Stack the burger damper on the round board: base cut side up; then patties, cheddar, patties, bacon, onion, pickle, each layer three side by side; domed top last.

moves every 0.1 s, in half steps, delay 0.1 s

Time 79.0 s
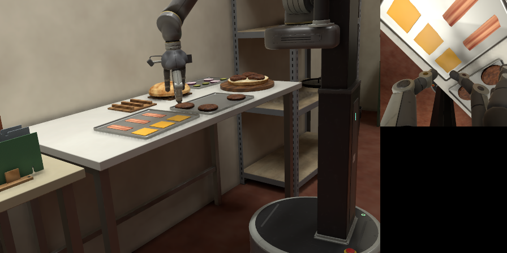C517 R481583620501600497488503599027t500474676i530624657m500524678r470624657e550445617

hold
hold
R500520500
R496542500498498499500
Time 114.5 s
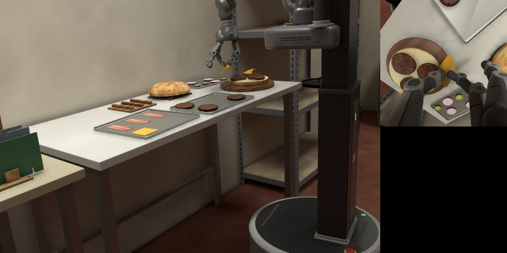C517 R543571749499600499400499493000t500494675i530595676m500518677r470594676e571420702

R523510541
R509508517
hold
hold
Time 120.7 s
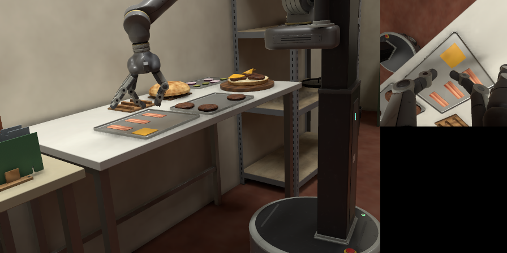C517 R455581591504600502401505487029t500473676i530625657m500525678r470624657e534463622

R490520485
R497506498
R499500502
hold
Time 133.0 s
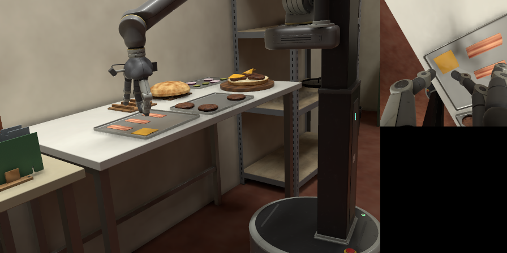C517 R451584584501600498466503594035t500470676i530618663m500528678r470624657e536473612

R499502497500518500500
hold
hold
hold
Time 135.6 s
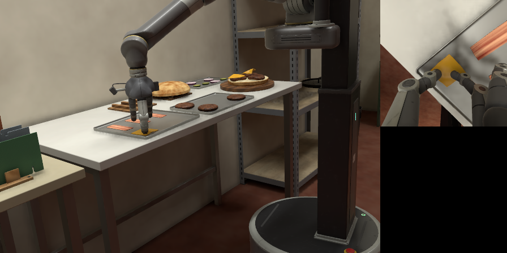C517 R450600584500600497483503598020t500484676i530619662m500527677r470624657e534484611

Rt500505500
Rt500505500
Rt500506500
Rt500506500
Rt500502499m500499500
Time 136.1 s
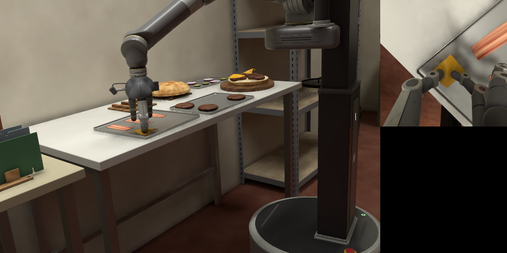C517 R450600584500600497483503598014t500490676i530619662m500527678r470624657e534484611

Rt500504498i500504496m500493499r500498502
Rt500506496i500501499m500489497r500493506
Rt500507497i500496503m500487497r500493506
Ri500494504r500492506
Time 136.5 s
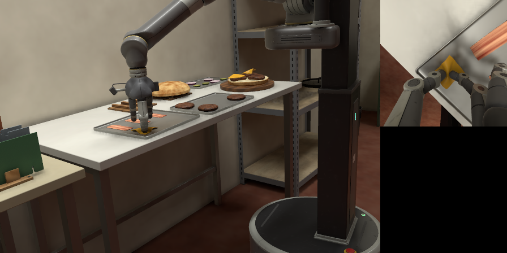C517 R450600584500600497483503598004t500495674i530617664m500522676r470620661e534484611

Rt500505498i500495504r500492506
R502504501i500498501r500492506
Rr500492505
Ri500500499r500492505
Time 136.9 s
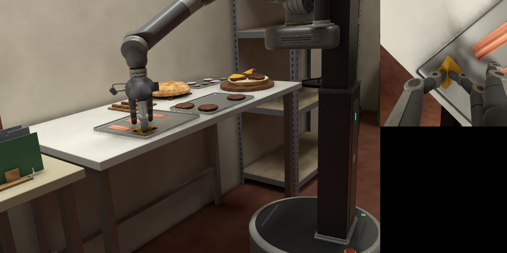C517 R450600584500600497483503598002t500495674i530607671m500521676r470611668e534484611

Rr500493504
Rr500492504
Ri500505497
Rr500494503
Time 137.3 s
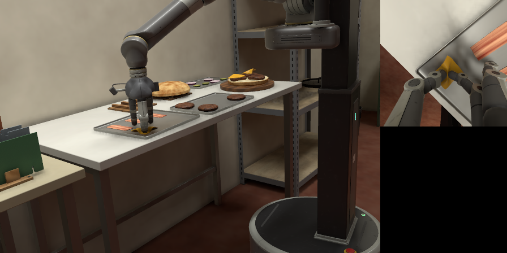C517 R450600584500600497483503598002t500495674i530602674m500521676r470601673e534484611

Rr500494503
hold
R503502499
R503498499r500499500
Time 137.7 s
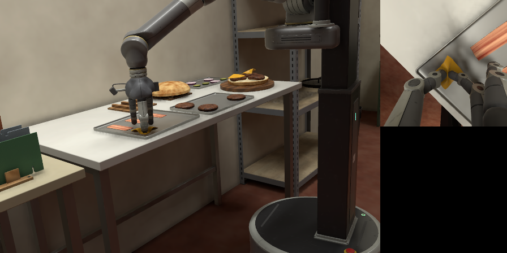C517 R450600584500600497483503598002t500495674i530607671m500521676r470595676e534484611

R502494501
R500488500
R499470506502500501500
R499452513504500500500t500506498
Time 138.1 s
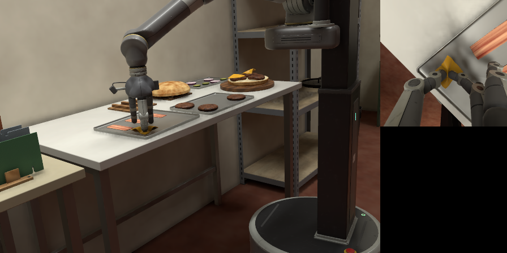C517 R450598584500600497483503598002t500495674i530608671m500521676r470594676e534483611

R502432520504500500500e516456496
R506422529m500492498
R524430543
R539448561
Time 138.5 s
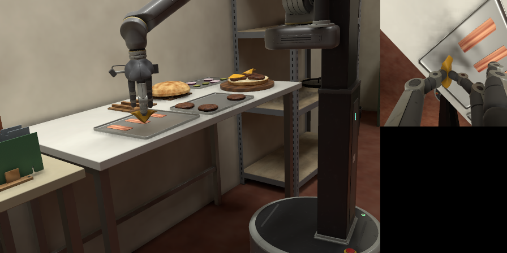C517 R452583589499600499483501599002t500496675i530608671m500521677r470594676e538473611

R554470575m500491497
R564488585501498498500t500506497
R567496592
R566496593
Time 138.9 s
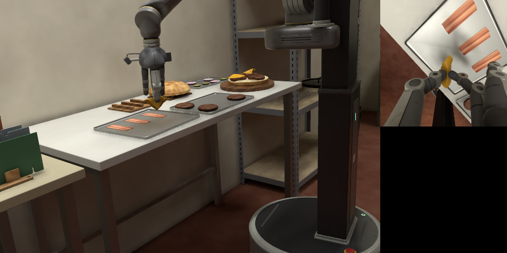C517 R464578606499600499482501598002t500496675i530608671m500521677r470594676e544454616

R566496591
R566496591501498498500
R566496591
R566496591
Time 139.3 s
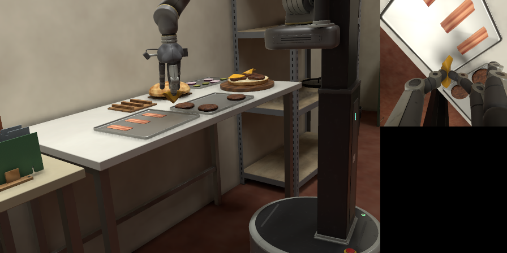C517 R479577627499600498481501598002t500496675i530608671m500521677r470594676e550440624

R566496591e520462537
R566496591
R566496591503498499500
R565496592
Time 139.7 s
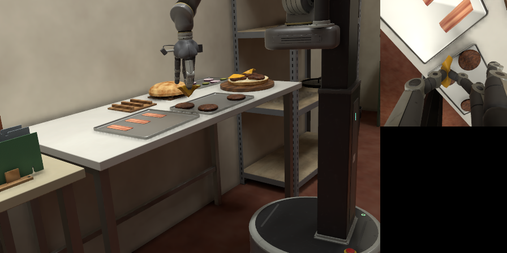C517 R493576647499600499481501598002t500496675i530608671m500521677r470594676e554431634

R567496592
R566496591
R566496591
R566498591501498498500
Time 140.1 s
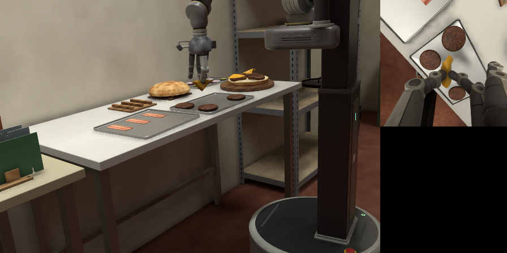C517 R508575667499600499480501598002t500496675i530608671m500521677r470594676e558423646

R566498591
R566496591
R564496590
R566496591500498500500
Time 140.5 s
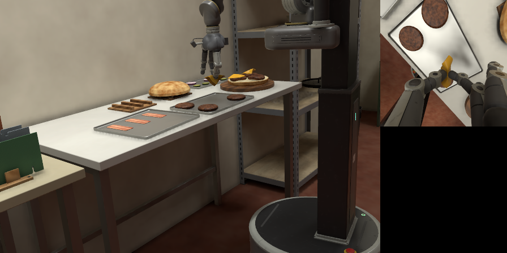C517 R523574687499600499479501598002t500496675i530608671m500521677r470594676e562419660

R566496591
R566496591
R566498591
R566498591
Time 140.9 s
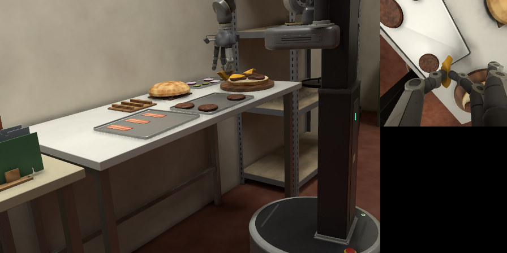C517 R538573707499600499478501598002t500496675i530608671m500521677r470594676e567416673

R566496591501498498500
R566496591
R566496591e508504546
R566496591
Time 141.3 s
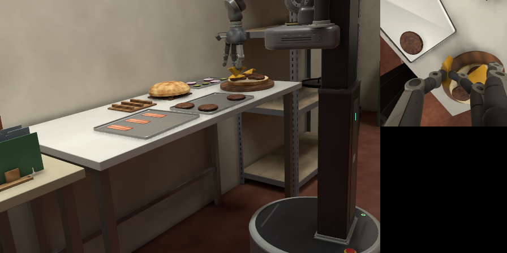C517 R552573727499600499477501597002t500496675i530608671m500521677r470594676e571415686

R564496590
R566498591501498498500
R565498588
R559498582
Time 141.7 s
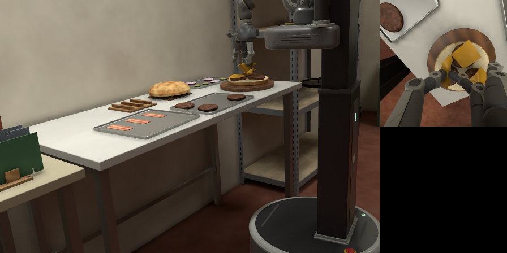C517 R567572748500600499476501597002t500496675i530608671m500521677r470594676e574417697

R543504562
R526512538
R512510516
hold
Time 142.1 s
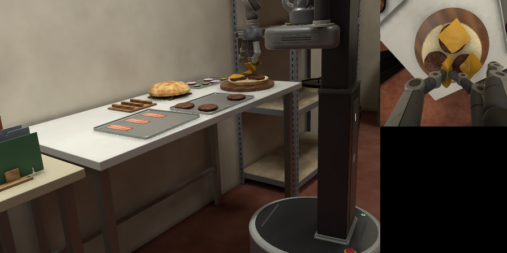C517 R576573759500600498476501597002t500496675i530608671m500521677r470594676e575420707

hold
R500500500
hold
hold
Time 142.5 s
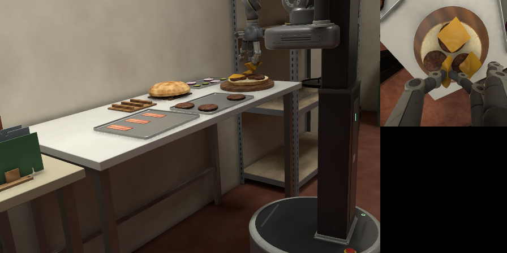C517 R576573760500600499476501597002t500496675i530608671m500521677r470594676e575420708

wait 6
R501502498
R503512495502500501500
R504524489
R506526473
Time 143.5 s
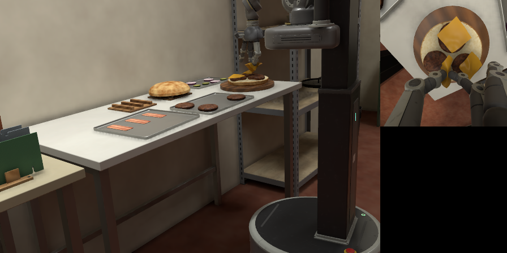C517 R576575759500600500476500597002t500496675i530608671m500521677r470594676e575421708

R509520464
R511520460503500499500
R508524466
R504526481
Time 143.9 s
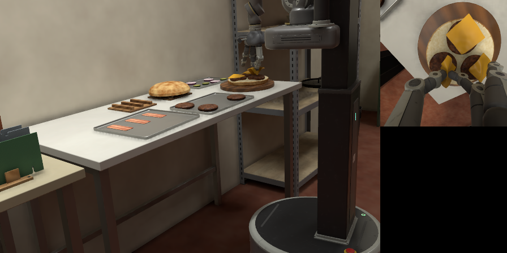C517 R578580752500600501476499597002t500496675i530608671m500521677r470594676e576421710

R501524498
R499514502t500498499i500504497m500495498r500508496
Rt500484501i500510493m500502500r500517491
Rt500477501m500507501r500525485
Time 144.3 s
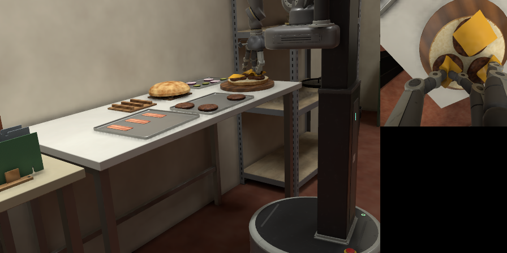C517 R578585750500600501476499597002t500495675i530608670m500521677r470596675e576423714

R500500500t500476501i500516487m500509502r500517489
Rt500485500i500512490r500513489
Ri500508493
Rm500501500
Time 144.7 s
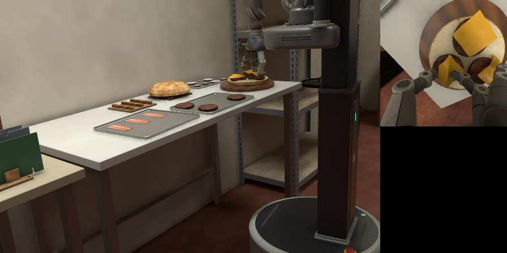C517 R578585750500600501476499597033t500472676i530622659m500528678r470619661e576423714

Rt500499500r500503498
hold
hold
Rr500499501
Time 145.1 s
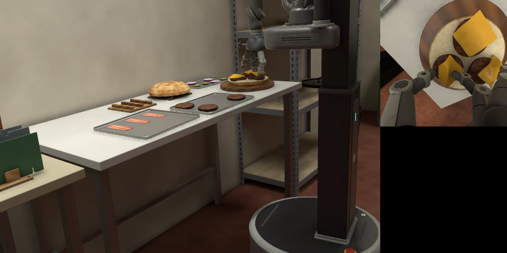C517 R578585750500600501476499597036t500469676i530625657m500529678r470626656e576423714

hold
hold
R500486500497500501500
R499470502
R502452501
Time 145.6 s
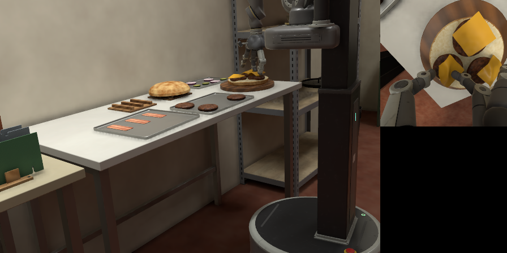C517 R578583750500600500476500597036t500469676i530625657m500529678r470625657e576423713

R500440500
R500446500
R500462500
R500482500
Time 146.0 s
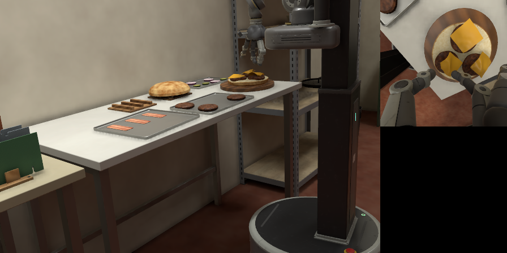C517 R578571750499600500476500597036t500469676i530625657m500529678r470625657e579416702

R500494500
hold
hold
hold
R497508510504496500500t500495500m500505500
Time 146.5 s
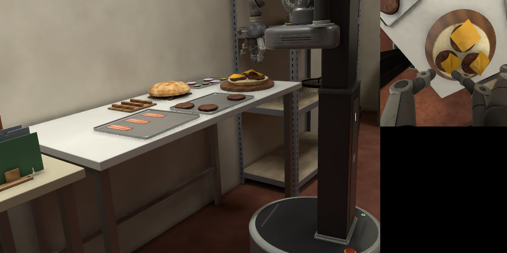C517 R578570750500600500476500597036t500469676i530625657m500529678r470625657e580415700

R494516519511490502500
R490522529516486504500
R490530533519482506500
R492538526516486504500
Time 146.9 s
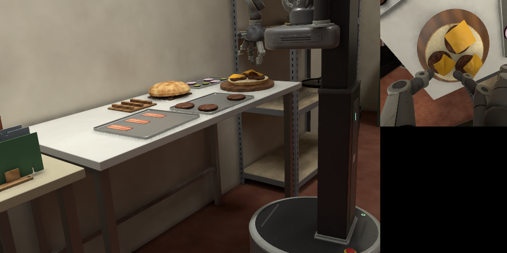C517 R576574755497600508468491594045t500465676i530625657m500533678r470625657e580416703

R496540516510492503500
R496536507
R499528502
R501522498
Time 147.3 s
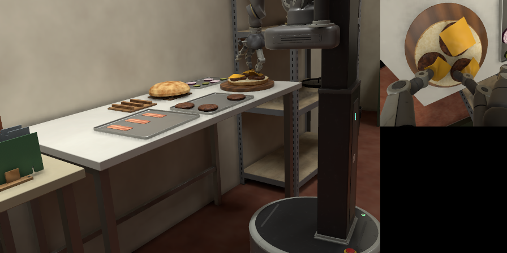C517 R575582759495599514463485592046t500464676i530625657m500534678r470625657e584420714

R502516497
R503508490
R506502485
R507500483
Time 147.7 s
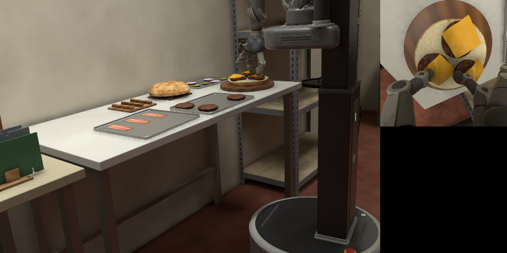C517 R576585757495599514463485592046t500465676i530625657m500534678r470625657e586422718

R507500483
R505500482
R506500485
R503500490t500499501
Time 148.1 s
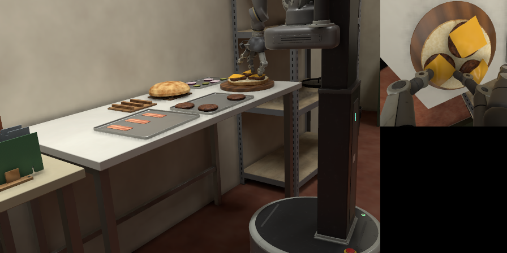C517 R578585754495599514463485592046t500465676i530625657m500534678r470625657e589421718

hold
hold
hold
R499484502t500501500
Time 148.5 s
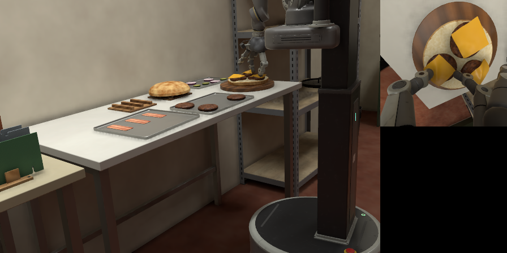C517 R578585753495599514463485592046t500464676i530625657m500534678r470625657e590421718

R498468508
R491460527500498500500
R485464551500496500500
R480478571500492500500e470508496
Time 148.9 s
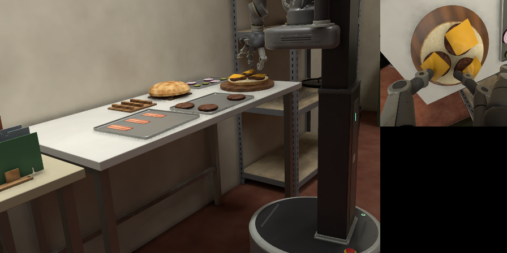C517 R577578757494599514463485591046t500464676i530625657m500534678r470625657e586418711

R478494579500490500500e472520521
R478498582500490500500e478524531
R479500580502490501500e483526534
R483508566502492501500e489526535
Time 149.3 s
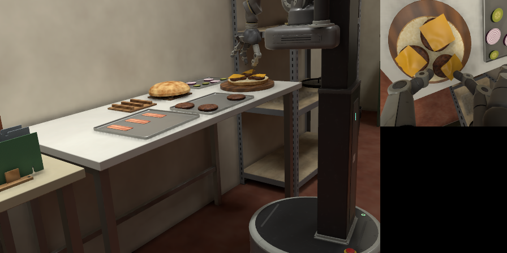C517 R572576774493599513456485589046t500464676i530625657m500534678r470625657e581422714

R487518548502494501500e494526535
R491528527502496501500
R498532508
R501528498
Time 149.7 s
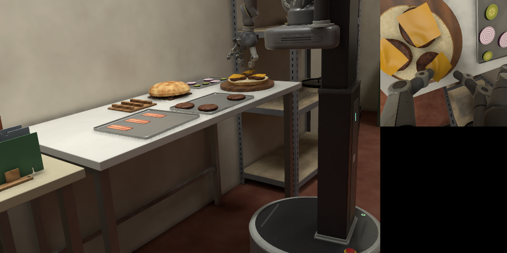C517 R569581783492599513452485587046t500464676i530625657m500534678r470625657e578428722

R502522497
R504512493
R507502488
R506500485
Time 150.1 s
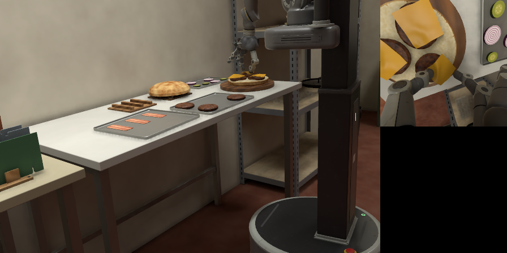C517 R570585782492599514453484587045t500465676i530625657m500534678r470625657e579430725

R507500483t500499499
R508500486
R510500487
R505500491
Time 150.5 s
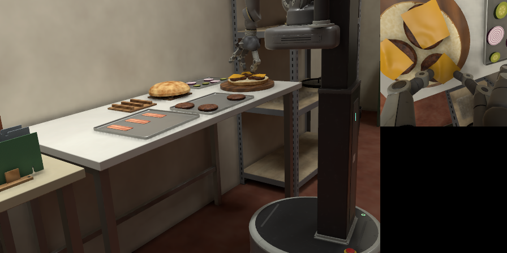C517 R572585779492599514453484587045t500465675i530625657m500534678r470625657e581429725

hold
Rt500499501
hold
R500498500t500499501
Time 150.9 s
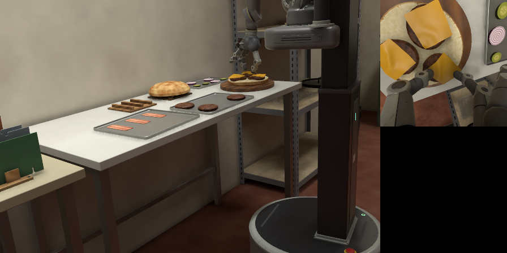C517 R572585778492599514453484587046t500464676i530625657m500534678r470625657e582428724

R500490500
R500478500
R500464500
R501456498t500501500
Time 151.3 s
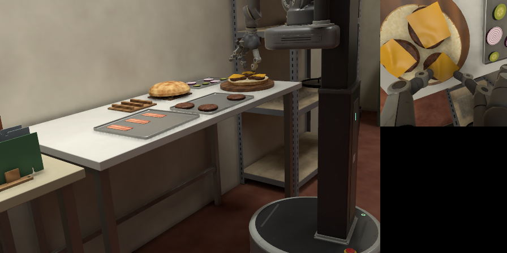C517 R572581779492599514453484587047t500464676i530625657m500534678r470625657e581427722

R500462500
R500472500
R500484500498500499500
hold
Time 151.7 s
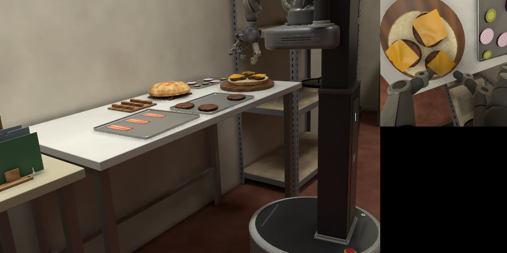C517 R572574778492599514453484587046t500464676i530625657m500534678r470625657e582422716

hold
hold
Rt500497501m500503501
Rt500484504m500516504
Rt500463505m500533504
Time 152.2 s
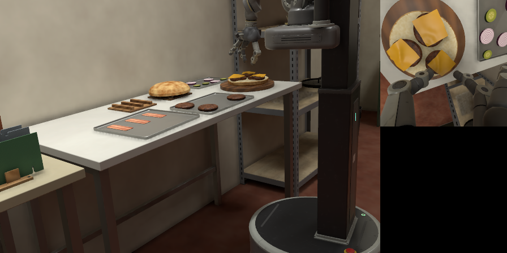C517 R572574778492599513452485587047t500464676i530625657m500534678r470625657e581422715

Rt500450500m500546500
Rt500459496m500540496
hold
Rt500489496m500510497
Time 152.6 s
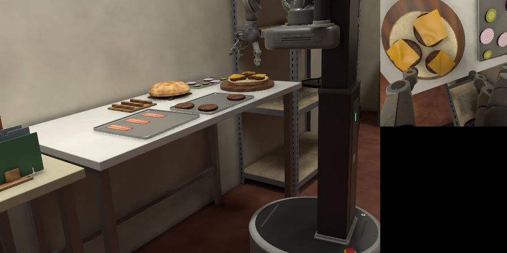C517 R572574778492599513452485587139t500418680i530625657m500581681r470625657e581422715

hold
hold
R494490490500494500500t500507499m500492500
R488482477500486500500t500511499m500489500
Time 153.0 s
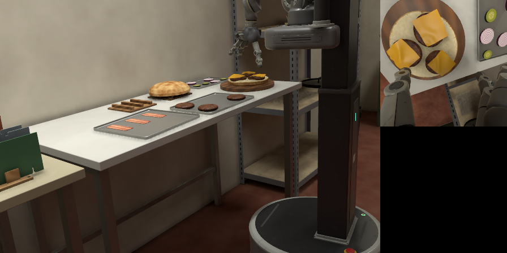C517 R572574778492599513452485587152t500408677i530625657m500590678r470625657e581422715

R477488455498470499500t500510499m500489500
R467500433498456499500t500508499m500490499
R459506414498444496500t500507499m500490499
R453506401498438496500t500507500m500489500
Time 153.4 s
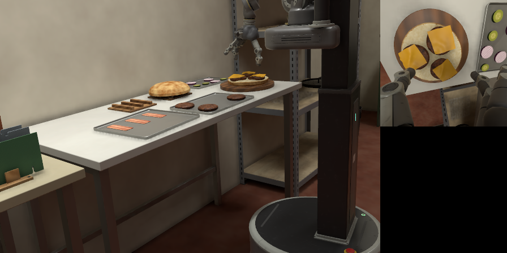C517 R567572769490599511435485574132t500420676i530625657m500576679r470625657e584419710

R449506397498434496500t500507500m500488500
R449506397498434496500t500507500m500488500
R449506397498434496500t500508500m500489500
R449504397498434496500t500508500m500495500
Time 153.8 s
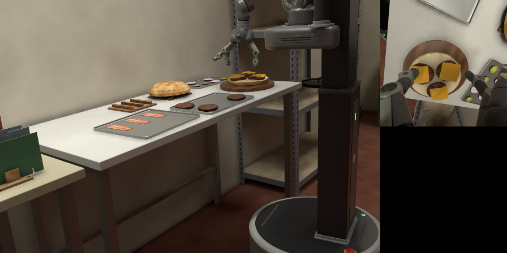C517 R556573746490599505407489534109t500429676i530625657m500561678r470625657e583416704

R450506398498434496500t500508500m500497500
R450506398498434496500t500509500
R449506397499436497500t500499500m500496500
R449506397499436497500t500507500i500497502m500483499r500497502
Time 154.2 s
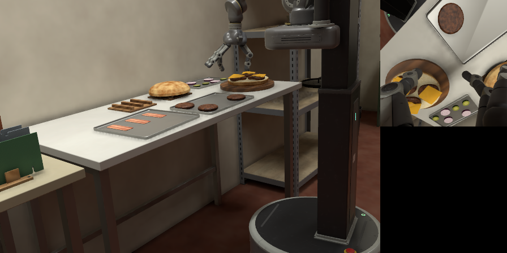C517 R545574723492600499402492483095t500437676i530625657m500556678r470625657e579415697

R449506397499434497500t500504499i500499500m500499500r500499500e465504461
R447504396499434497500i500501499m500505500r500501499e462504458
R447506396501434498500t500502499
R449506397501434498500t500501500m500504500
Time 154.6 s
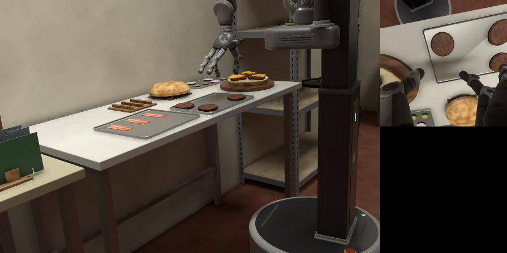C517 R533575700496600497423495437085t500442676i530623658m500551678r470624657e572415688

R449506397501434498500
R450506395503436499500
R450506395503434499500
R450506398503436499500
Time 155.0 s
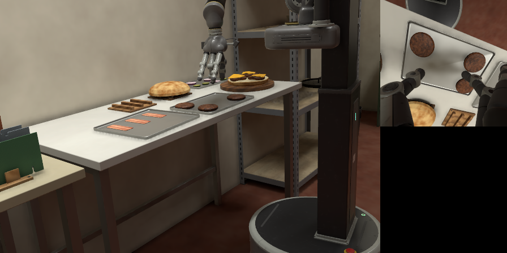C517 R522577677499600498463498407088t500443676i530625657m500554678r470625657e563418678

R454510407502442501500
R459516419502448501500
R471524442500464500500
R484528468499480502500
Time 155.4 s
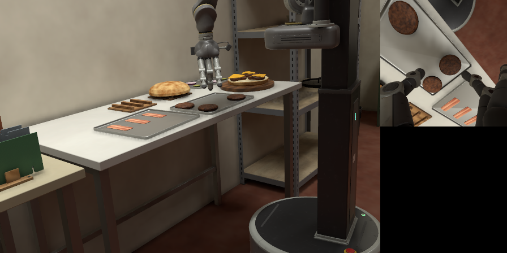C517 R512579656501600500509500400088t500443676i530625657m500554678r470625657e555422669

R494518487499490502500
hold
hold
hold
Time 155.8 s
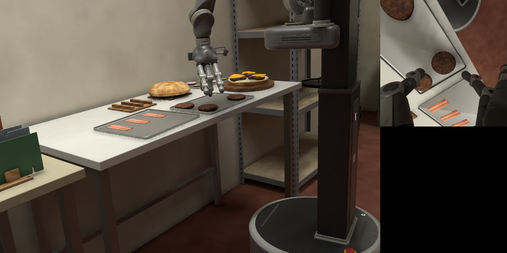C517 R509583651500600501519500402088t500443676i530625657m500554678r470625657e550426667

R500522500
R503544499499502502500
R501560498
R501564498
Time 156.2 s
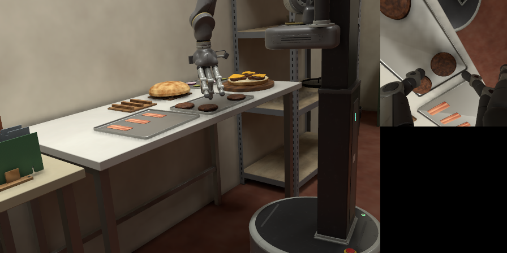C517 R510588652500600500518500402088t500443676i530625657m500554678r470625657e547429666

R503552499
R501534498
R502516501
hold
